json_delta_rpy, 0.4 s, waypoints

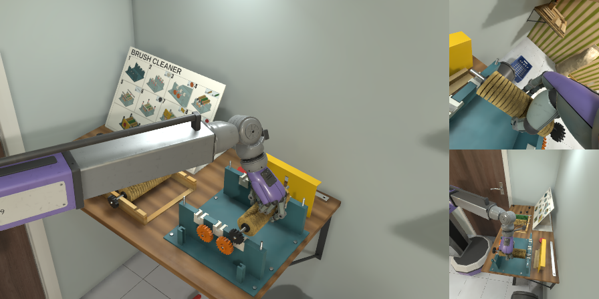R 770 -341 134, 0 18 -98, -1 -98 -18, 50, tips 15 13 122, 24 78 123, 6 78 123, -8 29 64, -17 31 56. Base. Camera -12 -762 955, 66 47 -59, 61 -79 5

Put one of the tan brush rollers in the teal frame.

{"arm": {"position": {"x": 0.6, "y": 0.1, "z": -9.6}, "grip": 0.37, "thumb": {"thumb_x": 1.3, "thumb_y": 11.5, "thumb_z": -2.0}, "index": {"index_x": -0.8, "index_y": -9.8, "index_z": -0.9}, "middle": {"middle_x": 0.1, "middle_y": -5.8, "middle_z": -1.1}, "ring": {"ring_x": -0.1, "ring_y": 0.0, "ring_z": -1.2}, "little": {"little_x": 0.5, "little_y": 0.1, "little_z": 0.6}}, "base": {"forward": -0.1, "left": 0.0, "turn_left": 0.0}}
